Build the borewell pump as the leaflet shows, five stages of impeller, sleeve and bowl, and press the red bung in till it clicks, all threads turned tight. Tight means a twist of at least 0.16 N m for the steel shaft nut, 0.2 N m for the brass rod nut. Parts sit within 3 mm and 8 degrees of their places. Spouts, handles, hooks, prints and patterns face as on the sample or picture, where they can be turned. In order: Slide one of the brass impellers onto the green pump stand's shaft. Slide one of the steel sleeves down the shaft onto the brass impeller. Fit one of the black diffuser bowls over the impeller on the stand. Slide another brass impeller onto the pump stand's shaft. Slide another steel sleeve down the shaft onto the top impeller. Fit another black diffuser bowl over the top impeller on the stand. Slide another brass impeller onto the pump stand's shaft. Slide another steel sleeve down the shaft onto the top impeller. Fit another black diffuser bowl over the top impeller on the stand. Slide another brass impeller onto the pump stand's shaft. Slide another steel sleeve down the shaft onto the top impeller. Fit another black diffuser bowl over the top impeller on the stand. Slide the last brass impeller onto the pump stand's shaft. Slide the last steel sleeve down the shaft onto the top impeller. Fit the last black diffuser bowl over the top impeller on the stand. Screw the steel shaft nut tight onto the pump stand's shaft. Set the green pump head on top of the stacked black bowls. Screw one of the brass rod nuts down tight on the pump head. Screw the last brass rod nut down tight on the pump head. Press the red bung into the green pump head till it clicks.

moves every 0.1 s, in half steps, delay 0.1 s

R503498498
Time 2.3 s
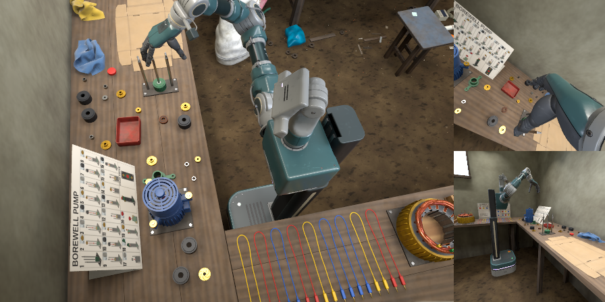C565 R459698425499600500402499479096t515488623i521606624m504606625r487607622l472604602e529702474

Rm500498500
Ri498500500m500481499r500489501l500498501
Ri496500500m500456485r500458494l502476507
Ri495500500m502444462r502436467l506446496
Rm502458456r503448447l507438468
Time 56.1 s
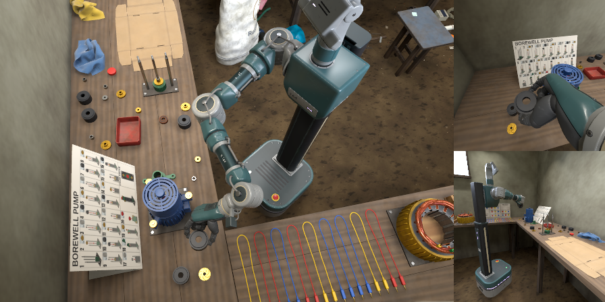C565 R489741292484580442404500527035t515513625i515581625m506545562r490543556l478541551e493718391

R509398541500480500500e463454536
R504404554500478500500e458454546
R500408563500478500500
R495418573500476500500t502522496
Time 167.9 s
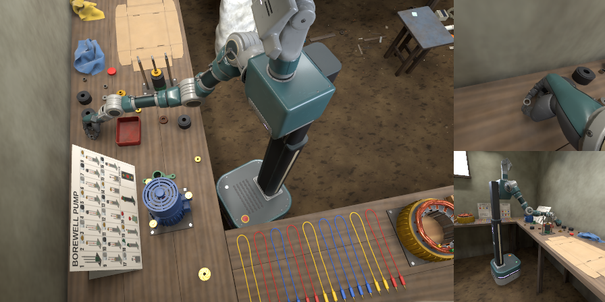C565 R362809413478587455410500544005t515533624i515561626m506544568r491541560l479540555e477756433

R505464504m500500497r499501498
R509448515500498500500t501507499m500500497l500501499
R515438528500496500500i501493498l500501499
R522430545500494500500t501508498i501492498r500501499
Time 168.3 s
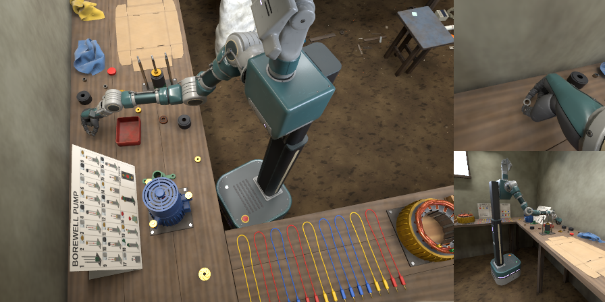C565 R363800416479587455410500543005t515532625i515560626m506544565r490541558l479541553e480757437

R529424555500492500500t501507498i501493498
R536422564498488501500t501508498
R541424569498486501500t501509497i501491497r500501499
R545426571500486500500t502511497i502489497m500501499l500501499
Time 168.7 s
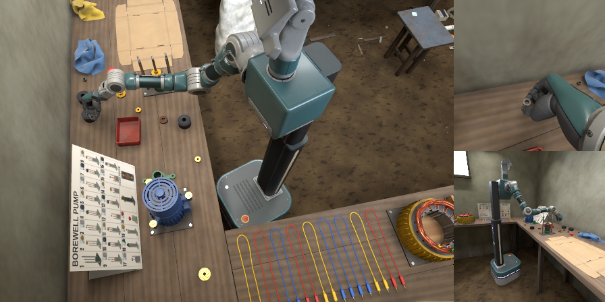C565 R370784429481586453407500537005t515532625i515560626m506544565r490542558l479541552e485756451

R549428571500486500500t502512496i502488496r500501498
R555430568500484500500t501513496i502487495m500500498
R558432565499480498500t501515495i502486494m500500499l500500499
R561432566499478498500i502486495
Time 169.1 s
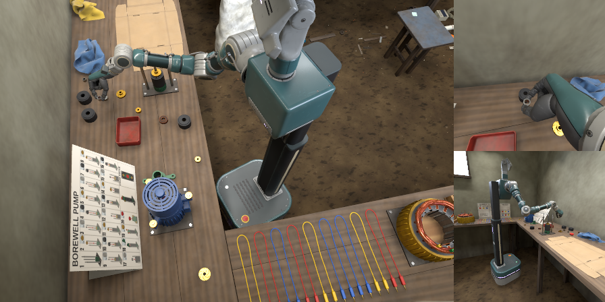C565 R381770443487587452403500526005t516533624i516560625m506545563r490543556l478542551e491751466

R561432566500478500500
R563432565500478500500
R561432563500476500500
R563434565500476500500
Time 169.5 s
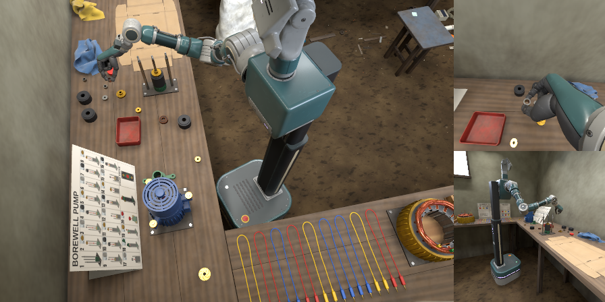C565 R393756457495587450401499510004t516533624i515560625m506545563r490543556l478542551e498745478

R564436567500476500500
R565442569499476498500
R567448572499476498500
R568462574499478498500
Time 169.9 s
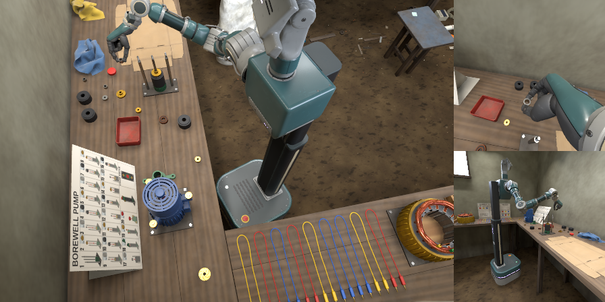C565 R407744471503587450400499493004t516533624i515560625m506545563r490543556l478542551e502739485

R569478573500480500500
R572500569500484500500
R570516563501490497500
R562528549501494497500
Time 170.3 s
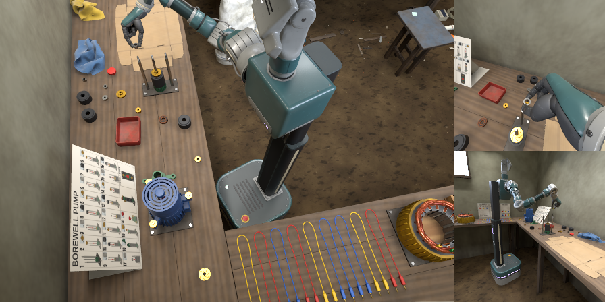C565 R421743486509587451402499482004t516533624i515560625m506545563r490543556l478542551e508738487

R549530536500496500500
R534526522t500509498i502489497
R521518511t500506499i501493498
R511510503m500500501r500500501l501500501
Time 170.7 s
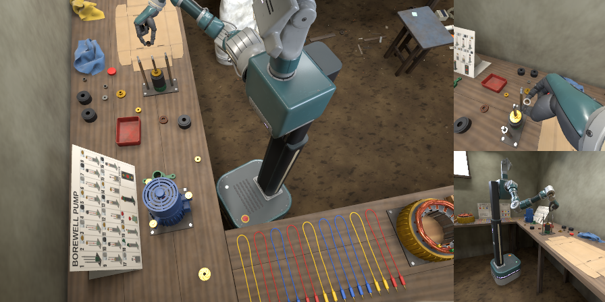C565 R429748491509587451402499480005t516532625i516560625m506545563r490543556l478542551e514741487

hold
Rm500499502
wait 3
R501500497r500499501l500499501
R500500496
hold
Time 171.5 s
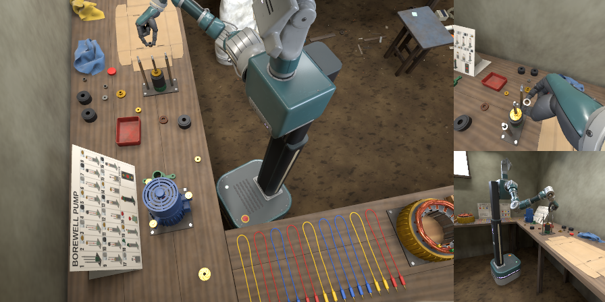C565 R429749491510587451402499480005t516532625i516560625m506544565r490542557l478541552e514741486

R501500497
hold
hold
R503500489
R505502481
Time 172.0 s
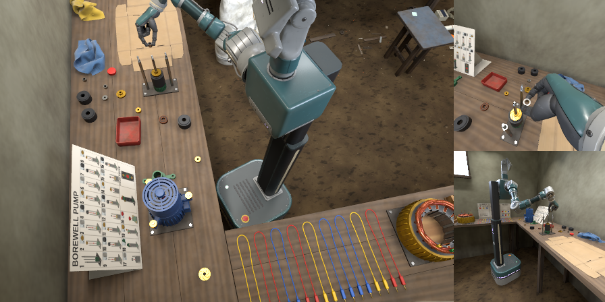C565 R429749491510587451402499480005t516532625i516560625m506544565r490542558l478541553e514741486

R506506468
R507510461
R506514464
R505516474
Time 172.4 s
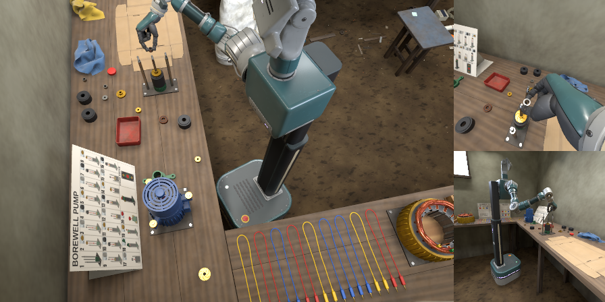C565 R430751484510587451402499480005t516532625i516560625m506544565r490542558l478541553e517744484

R503520486
R501524495
R502532499
R502538499
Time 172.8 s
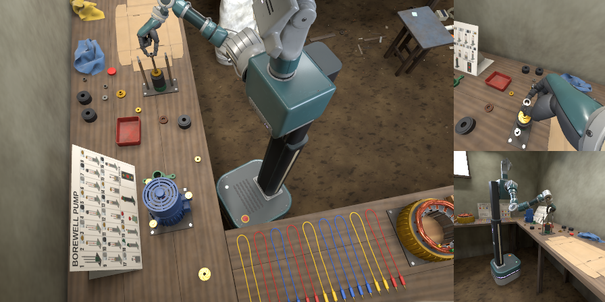C565 R430756483510587451402499480005t516532625i516560625m506544565r490542558l478541553e518746482

R501550497
R501558497
R501560497
R502558499
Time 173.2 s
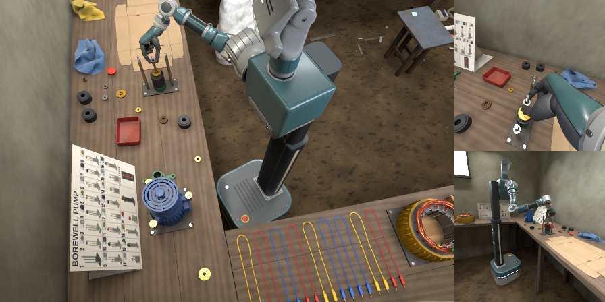C565 R430768483510586451402500480005t516532625i516560625m506544565r490542558l478541553e520749479

R502548499
R502538499
R501526497
R502518499
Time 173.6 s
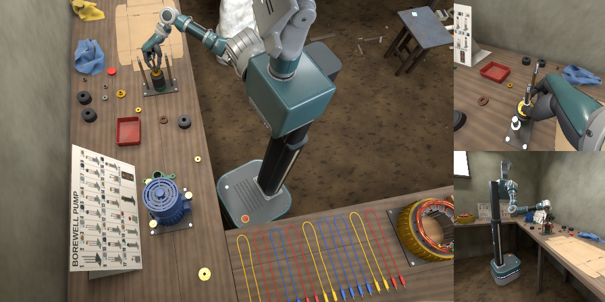C565 R430777483510586451402500480005t516532625i516560625m506544565r490542558l478541553e520751476

R502510499
R502508499
R501504497
hold
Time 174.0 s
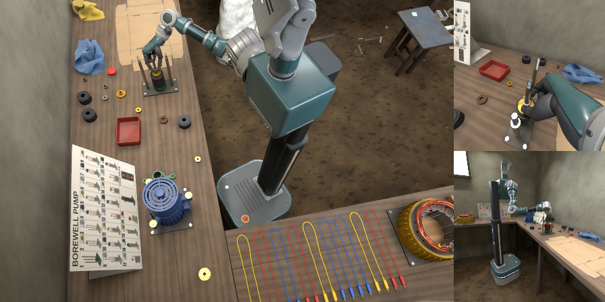C565 R430778483510587451402499480005t516532625i516560625m506544565r490542558l478541553e520751476

Rt501509497i501492497
Rt501511497i501491497m500501499r499501499l500501499
Rt501508498i501493498
Rt500502500i500497500m500500499r500500499l501500500
Rt500499500i500501500m500499501r501499501l500499501
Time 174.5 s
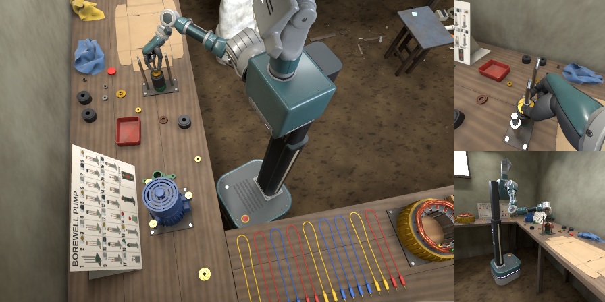C565 R430778483510587451402499480005t517533625i516560625m506545564r490543557l478541552e520751476

Rt499498500i500501500
Rt500498500i500502500
Rt500497500i500502500
Rt500494500i500505500m500500501r500500501l501500501
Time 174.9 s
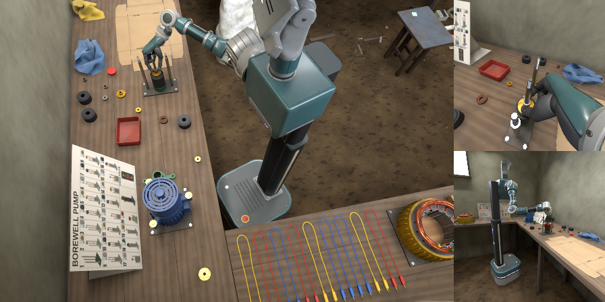C565 R430779483510587451402500480009t516530625i516563626m507544565r491542558l478540553e520752476

Rt499490500i499510500m500501504r500498503l501499502
Rt499487500i499515500m500500504r500498503l501498503
Rt499484500i499518500r500498503l501498503
Rt500483500i500518500m500499505
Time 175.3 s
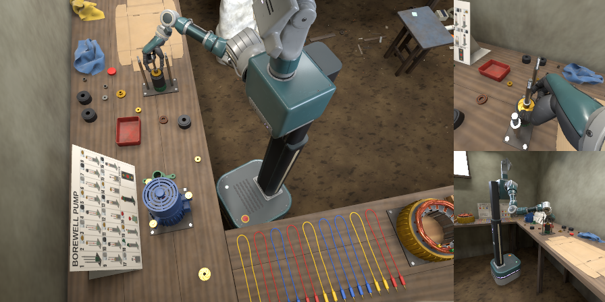C565 R430779483510587451402500480030t515516625i515578626m507544569r491540561l479539556e520752476

Rt500484499i501515499m500500505r499500502l500500502
Rr499500502
Ri500505500
Ri500506500r500500502l500500502
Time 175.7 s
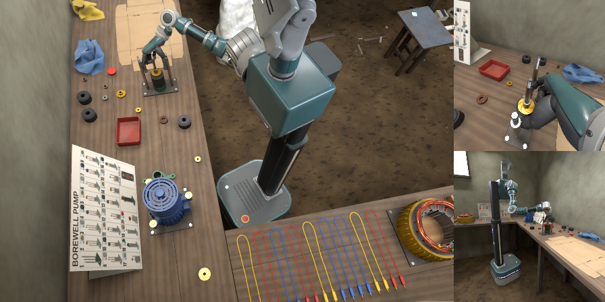C565 R430779483510587451402500480048t515504624i515590626m507544574r490539565l479538558e521752476

Rt500495500i500506500
Ri500506499
Rt500494500i500506499r500501501l500501501
Rt500493499i500506499
Ri500507499
R501498497t500492499
R502496499t500491498i501508498
R499494503
R497490511t500490498i501508498
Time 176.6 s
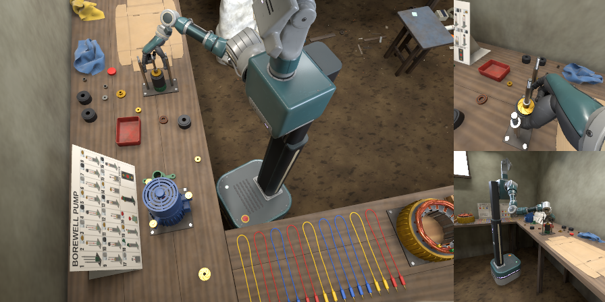C565 R430778483510587451402500480049t515504625i515591626m507544574r490540566l478539560e521751476

R494486520
R483484534500502500500t499489498i500510498
R472484538500506500500t499493499
R452482536502514499500t500503501i500498501
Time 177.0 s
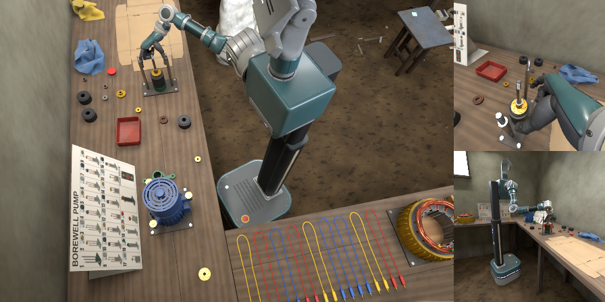C565 R427776489509586450402499482064t515493623i516600624m507544574r490540566l478539560e516748479

R435480528502520499500t500506501i499494501
R418478515500524500500t500507501i499494501
R406480498500528500500
R402480480501532502500
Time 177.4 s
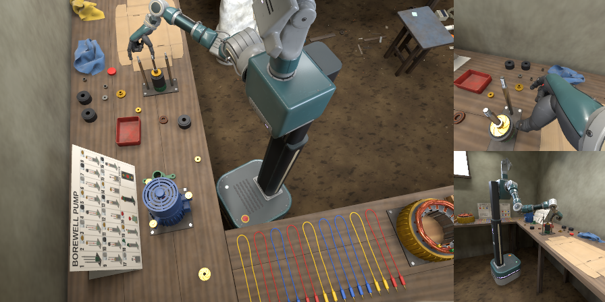C565 R410771493501586449400500498054t515500624i515594625m507544574r490540566l478539560e505745481

R404480464503534501500
R407482451503534501500
R410486440501534502500
R416496429499534503500
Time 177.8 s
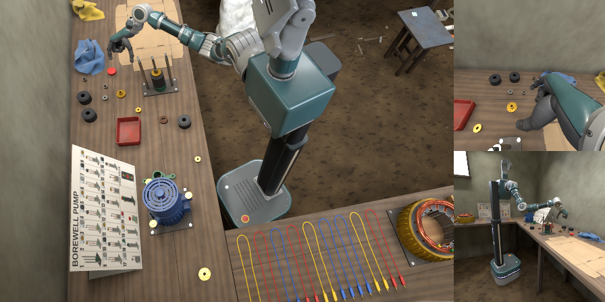C565 R390768485489587451402500522054t515500624i515594625m507544574r490540566l478539560e495745476

R421504424500534500500
R429518421500536500500
R435530420501536502500
R444546419501534502500
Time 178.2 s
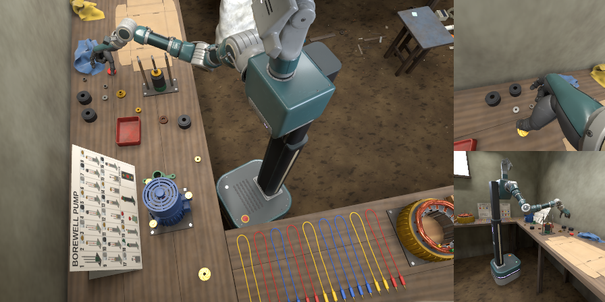C565 R373772469478587455411500545054t515500624i515594625m507544574r490540566l478539560e487749466

R452552419500532500500
R461562423500532500500
R470564427501530502500
R482560436501526502500
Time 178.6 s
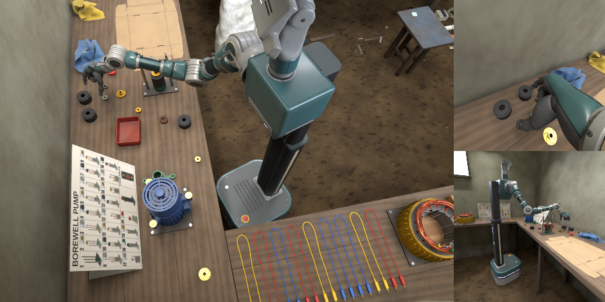C565 R364784453468587461423500564054t515500624i515594625m507544574r490540566l478539560e482754450

R490548448501520502500
R494532464500514500500
R498520478500508500500
R501508490
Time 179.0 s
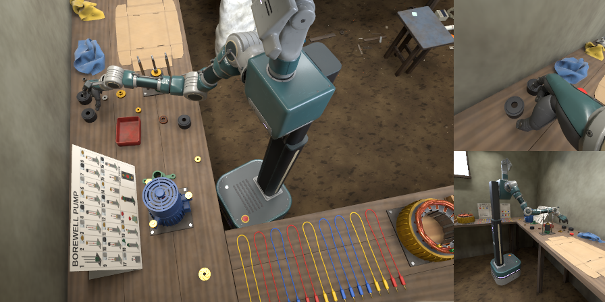C565 R361792445464587465430500572054t515500624i515594625m507544574r490540566l478539560e480757440

hold
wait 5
R505498501
hold
hold
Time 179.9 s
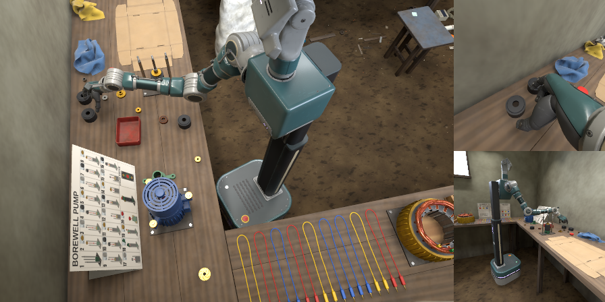C565 R362792445464587465430500572054t515500624i515594625m507544574r490540566l478539560e481757440

hold
R500502496
R496506493
R490514487
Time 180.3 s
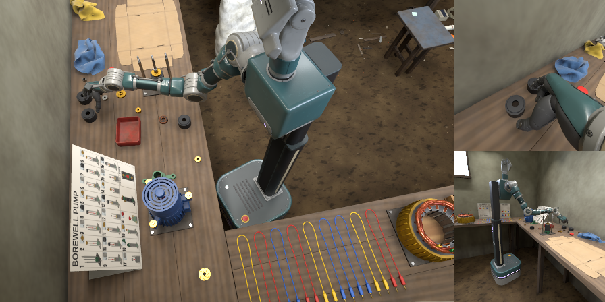C565 R361793444464587465430500572054t515500624i515594625m507544574r490540566l478539560e480757439

R485522483
R481530481
R481530481
R486528485
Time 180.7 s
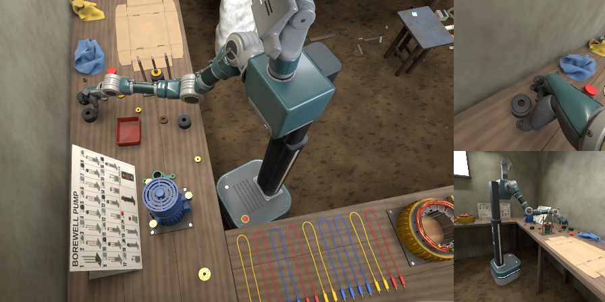C565 R357799441464587465430500572054t515500624i515594625m507544574r490540566l478539560e476755436

R492524491
R498520497
R501516497
R503512498
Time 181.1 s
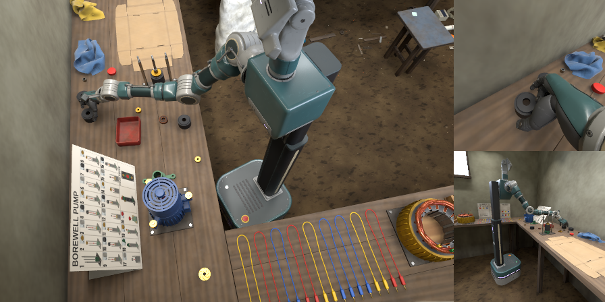C565 R355804440464587465430500572054t515500624i515594625m507544574r490540566l478539560e474754434

hold
R504500500
R503500501
hold
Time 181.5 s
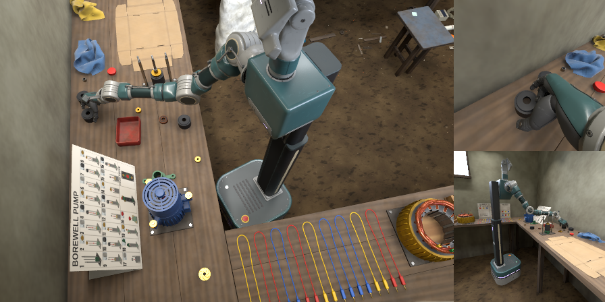C565 R355805440464587465430500572054t515500624i515594625m507544574r490540566l478539560e474754434

hold
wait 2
R502494499t500504500i500495500
Rt500506500i500493500
R502494499t500506500i500493500
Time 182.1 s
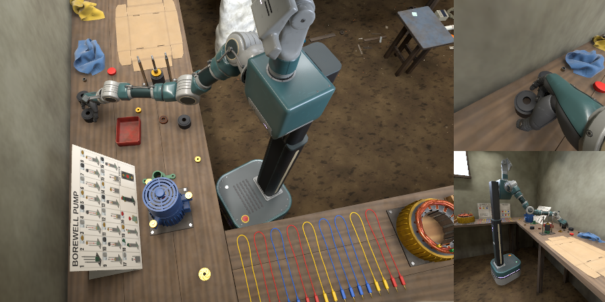C565 R355805440464587465430500572049t515503624i515590625m507544574r490540566l478539560e474753434

Rt500506500i500493500
Rt500505500i500494500
Rt500505500i500494500
Rt500505500i500494500
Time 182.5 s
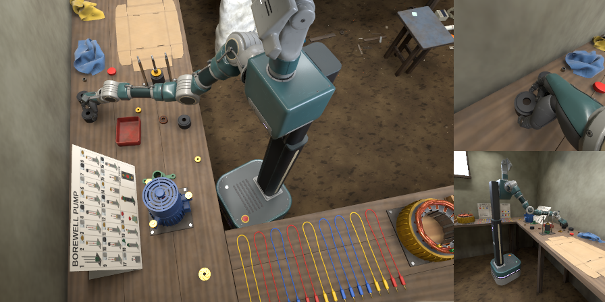C565 R355805440464587465430500572038t515509624i515582625m507544574r490540566l478539560e474753434

Rt501500500i500500501
Rt501507500i501493500r500500499l501500499
Rt501515499i502485499m500500497r500500497l501500497
Rt501521498i502479497
Rm500500497r500500497l501500497
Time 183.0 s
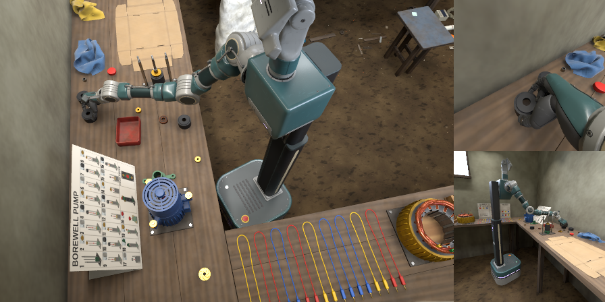C565 R355805440464587465430500572036t515511624i515580626m507544572r490540564l479539557e474753434

Rt501522497i502479496m500500497r500500497l501500497
R503494498m500500497
R503490498m500500497r500500497l500500498
R504478500m500500497r500500497l500500498
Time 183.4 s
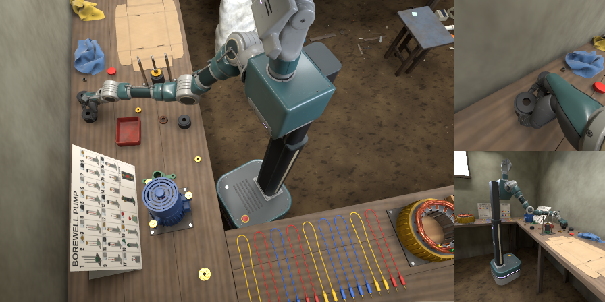C565 R355804439464587465430500572036t515511624i515580625m507544568r490540560l479539555e474753434

R508466505500498500500
R511450514500494500500m500500497r500501498l500501498
R517438525500490500500
R525428538500484500500
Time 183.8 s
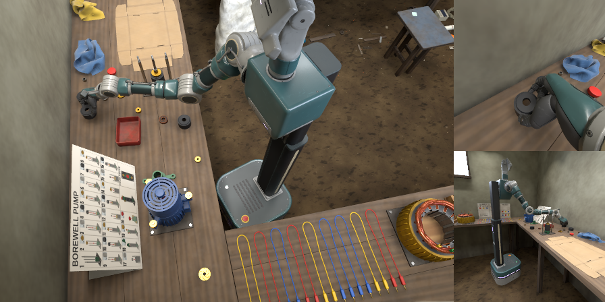C565 R357795442465587464428500569036t515511624i515580625m507544565r490541558l479540552e476754438

R533426550500478500500t502522497m500501498r499501499l500501499
R538426563498472501500
R544428569498470501500
R547432574500468500500r500501499l500501499
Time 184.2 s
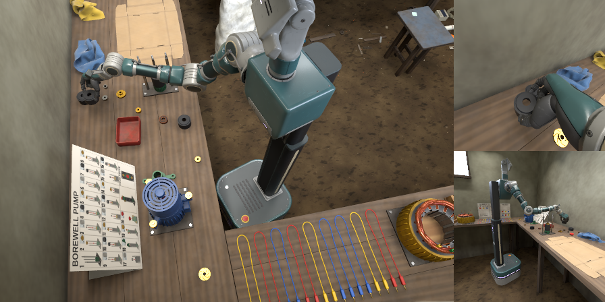C565 R364781454472587458417500555036t515511624i516579625m507545563r490541557l478541551e481753454

R549434573500468500500
R552436574500470500500
R555440572500472500500
R559442572500472500500
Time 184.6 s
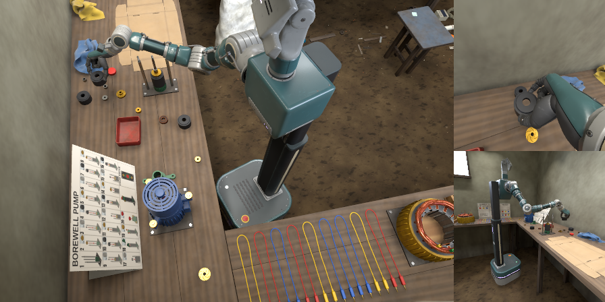C565 R375768470482587454407500536036t515511624i516579625m507545563r490542556l478542551e487746469

R565444569500472500500
R570444565499474498500
R574446561499476498500
R578448556500476500500
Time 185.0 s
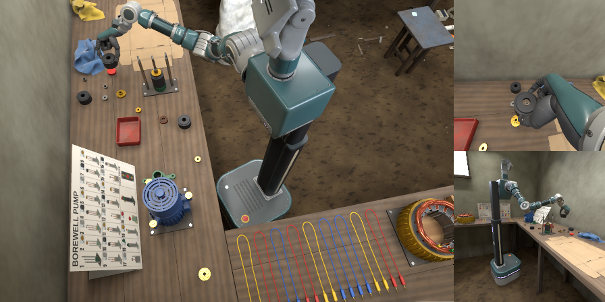C565 R389757484491587451402500518036t515511624i516579625m507545563r490542556l478542551e493741479

R584452550500474500500
R589458542499474498500
R593464538499474498500
R595472529499474498500
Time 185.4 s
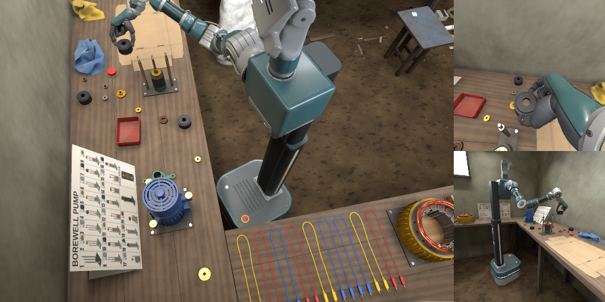C565 R407748493500587450400500500036t515511624i516579625m507545563r490542556l478542551e500738485

R594478520500474500500
R584486512499478498500
R570494507499482498500
R549500503499486498500
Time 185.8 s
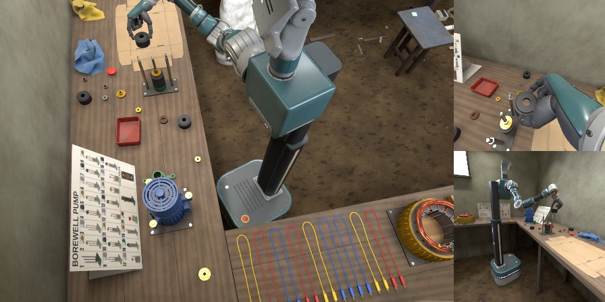C565 R424744497507587451401499484036t515511624i516579625m507545563r490542556l478542551e507738487

R531500500499490498500e514494508
R515500498e510492508
hold
hold
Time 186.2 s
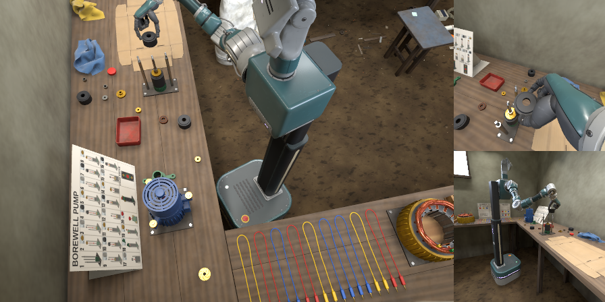C565 R428745497510586451402500480036t515511624i516579625m507545563r490542556l478542551e510738488

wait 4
R500500496
hold
hold
hold
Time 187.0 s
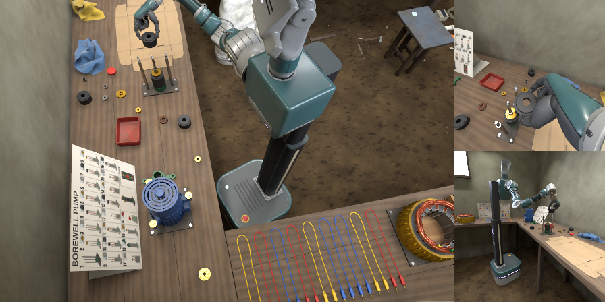C565 R428745497510586451402500480036t515511624i516579625m507545563r490542556l478542551e509738488

R504500491
R505500481
R507502465
R507504454
